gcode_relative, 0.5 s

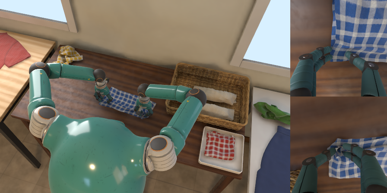R 425 -65 776, 0 0 -100, 13 99 0, 17, tips 0 -15 143, 12 18 145, -12 20 145. L 452 195 777, 0 -1 -100, -15 -99 1, 33, tips 0 26 145, 12 -25 146, -12 -23 146. Base. Camera -331 -268 2050, 56 15 -81, 27 -96 2

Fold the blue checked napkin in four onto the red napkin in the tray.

T1 G91 G1 X-0.1 Y0.2 Z4.9 A0.0 B0.0 C0.0 S20.5
T1 M100 (thumb) 0.0 -1.6 1.5
T1 M100 (index) 0.0 1.1 1.1
T1 M100 (middle) 0.0 1.3 -0.2
T2 G91 G1 X-0.3 Y-0.1 Z4.9 A0.0 B0.0 C0.0 S38.3
T2 M100 (middle) 0.0 -3.3 0.5
